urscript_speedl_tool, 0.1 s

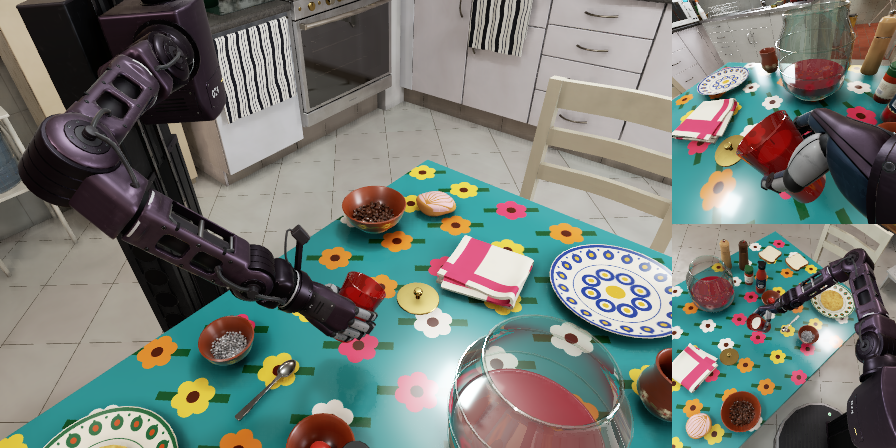R -13 581 509, 36 70 62, 72 22 -66, 55, tips 13 6 105, 18 74 106, 3 74 105, -10 73 102, -23 71 91. Camera 693, -5 62 78, 100 8 0

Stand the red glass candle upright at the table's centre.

speedl(in_tool([0.019, 0.081, -0.015, -0.51, 0.55, 0.03]), a=5)
rq_move(126)
set_thumb([0.000, 0.000, 0.000])
set_index([0.000, 0.000, 0.000])
set_middle([0.000, 0.000, 0.000])
set_ring([0.000, 0.000, 0.000])
set_little([0.000, 0.000, 0.000])
